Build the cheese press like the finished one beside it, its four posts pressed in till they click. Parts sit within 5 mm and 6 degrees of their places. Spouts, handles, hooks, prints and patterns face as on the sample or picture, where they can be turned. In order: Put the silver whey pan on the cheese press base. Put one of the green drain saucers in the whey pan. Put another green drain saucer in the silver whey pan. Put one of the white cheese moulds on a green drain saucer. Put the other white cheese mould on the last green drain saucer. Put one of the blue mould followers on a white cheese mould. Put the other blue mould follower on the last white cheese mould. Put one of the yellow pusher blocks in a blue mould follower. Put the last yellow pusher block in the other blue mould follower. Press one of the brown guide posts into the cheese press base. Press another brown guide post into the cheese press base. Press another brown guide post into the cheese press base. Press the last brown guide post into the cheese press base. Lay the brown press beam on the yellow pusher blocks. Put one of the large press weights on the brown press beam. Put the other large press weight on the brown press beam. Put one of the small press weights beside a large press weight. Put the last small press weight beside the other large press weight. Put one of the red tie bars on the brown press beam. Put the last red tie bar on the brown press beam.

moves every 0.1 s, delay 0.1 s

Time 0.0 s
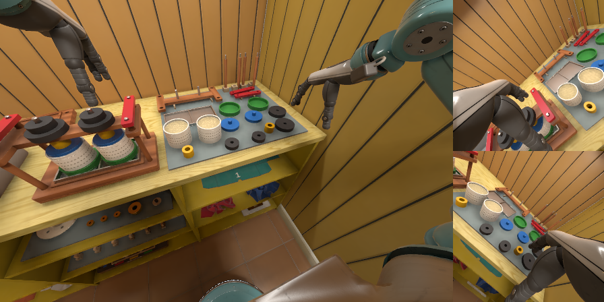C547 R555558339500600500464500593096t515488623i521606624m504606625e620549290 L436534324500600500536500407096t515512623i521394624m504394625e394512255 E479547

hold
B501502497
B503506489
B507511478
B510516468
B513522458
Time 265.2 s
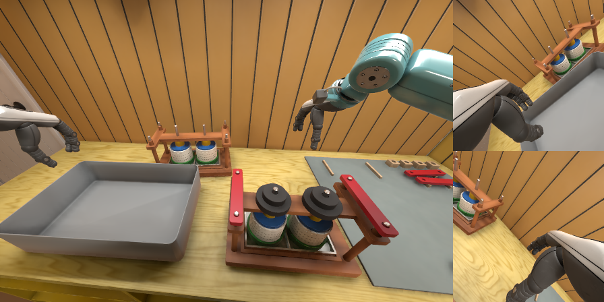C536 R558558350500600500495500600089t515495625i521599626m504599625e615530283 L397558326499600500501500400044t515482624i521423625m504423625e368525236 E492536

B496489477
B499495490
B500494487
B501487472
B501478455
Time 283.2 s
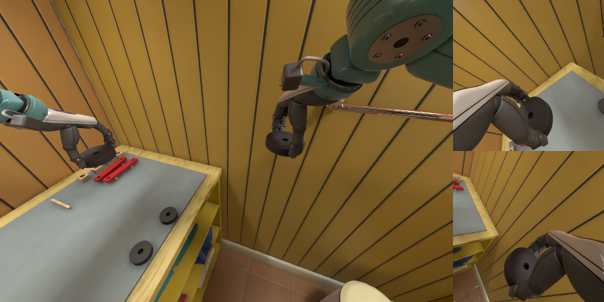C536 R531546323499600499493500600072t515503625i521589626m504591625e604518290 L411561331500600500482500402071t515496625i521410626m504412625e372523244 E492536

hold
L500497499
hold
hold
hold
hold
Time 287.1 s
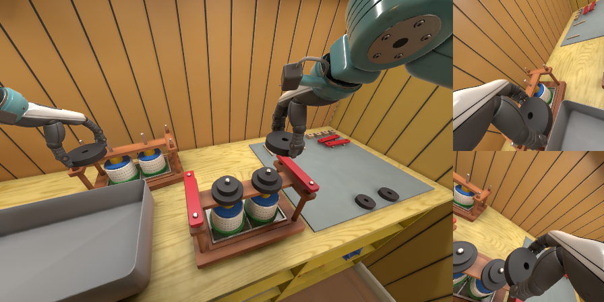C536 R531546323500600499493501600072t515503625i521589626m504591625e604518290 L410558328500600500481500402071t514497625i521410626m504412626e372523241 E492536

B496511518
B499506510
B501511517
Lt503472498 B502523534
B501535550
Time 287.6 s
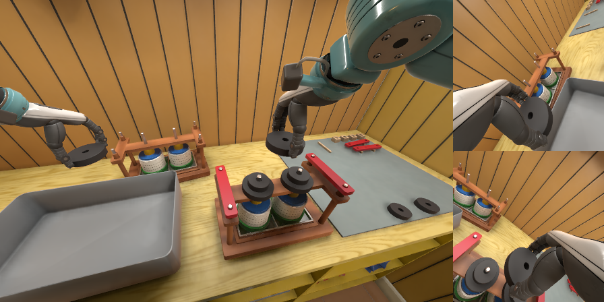C536 R531546323499600499493501600072t515503625i521589626m504591625e602518290 L410558328500600500481500402071t515497625i521410626m504412626e370523241 E492536

B501542560
B501545564
B500543563
B500539556
B501530544
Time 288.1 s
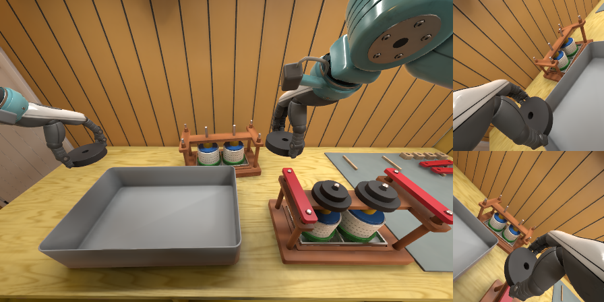C536 R531546323499600499493501600072t515503625i521589626m504591625e604518289 L410558328500600500481500402071t516497625i521410626m504412626e372523241 E492536

B501519528
B500508512
hold
hold
hold
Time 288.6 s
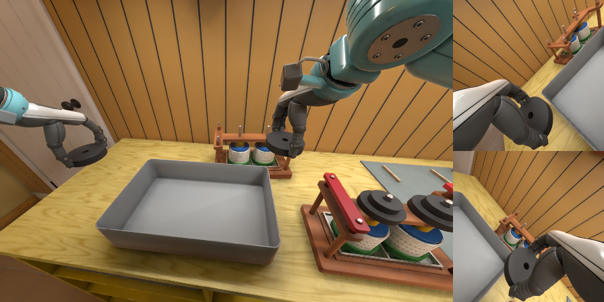C536 R531546323500600499493501600072t515503625i521589626m504591625e604518290 L410558328500600500481500402071t516497625i521410626m504412626e371523242 E492536

hold
hold
hold
Lt500472497
hold
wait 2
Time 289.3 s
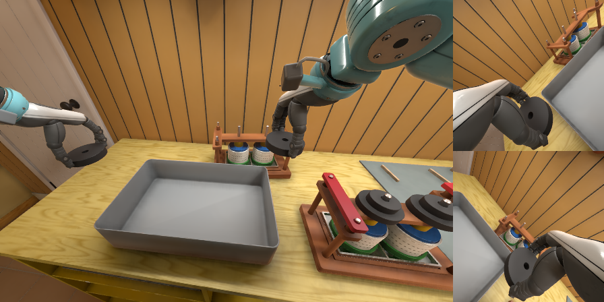C536 R531546323499600499493501600072t515503625i521589626m504591625e604518290 L410558328500600500481500402071t515497624i521410626m504412626e371523242 E492536

R502501510
R503504523
R505507537
R507509546
R507510550501501499500
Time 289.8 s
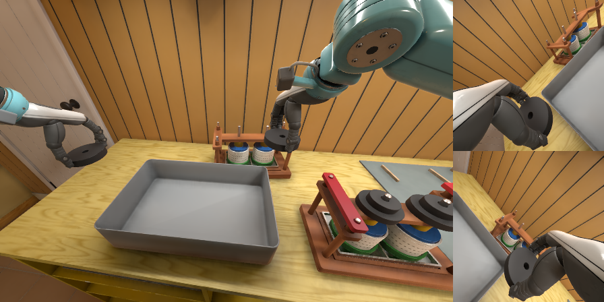C536 R532548332499600499493501600072t515503625i521589626m504591625e603520291 L410558328500600500481500402070t515497624i521410626m504412626e371523242 E492536

R507511551e491509510
R507511551e489507510
R507510551e487506510
R507510552e482506513
R507509552e481506512
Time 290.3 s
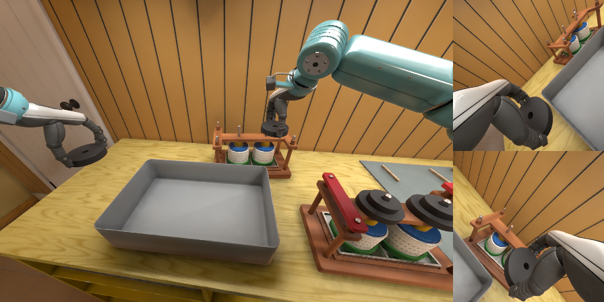C536 R536555359500600499494501600072t515503625i521589626m504591625e598525297 L410558328500600500481500402070t515497624i521410626m504412626e371523242 E492536

R506510550502501500500
R506509547
R504507537
R503503526501500499500
R501499513
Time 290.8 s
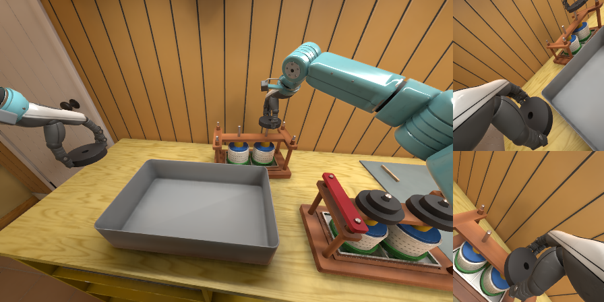C536 R540561384501600500495500600072t515503625i521589626m504591625e586529304 L410558328500600500481500402070t515497624i521410626m504412626e371523241 E492536

hold
hold
hold
hold
hold
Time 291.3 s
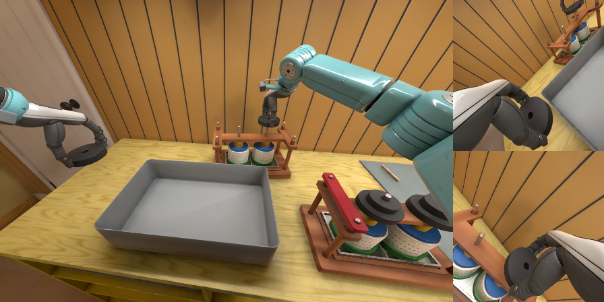C536 R540562388501600500495500600072t515503625i521589626m504591625e583530305 L410558328500600500481500402070t515497624i521410626m504412626e371523241 E492536

hold
hold
hold
R501496499
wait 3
R500502499
R500507499
